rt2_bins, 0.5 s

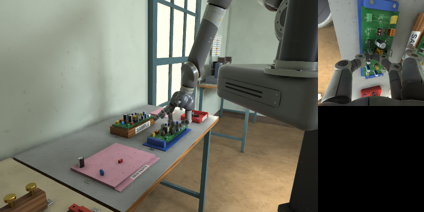R 580 112 62, 18 18 -97, 70 67 25, 3, tips 0 -14 175, 30 103 173, 0 12 177, -30 95 176. Base. Camera -321 455 419, 93 -26 -26, -27 -96 1

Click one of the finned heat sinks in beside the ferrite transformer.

0 128 128 124 128 128 128 255 128 128 128 128 128 128 128 128 128 128 128 128 128 128 128
